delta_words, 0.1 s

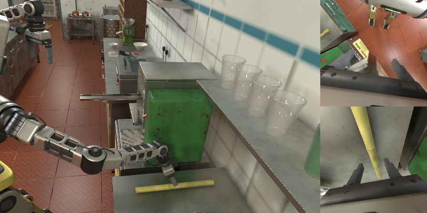R 140 865 862, 41 91 9, -22 0 98, 60. L -492 389 1055, 0 100 0, -84 0 54, 110. Camera 936, 4 49 87, 100 -9 0

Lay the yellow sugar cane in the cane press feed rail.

R right 6 down 33 away 1 tipaway 0 L right 0
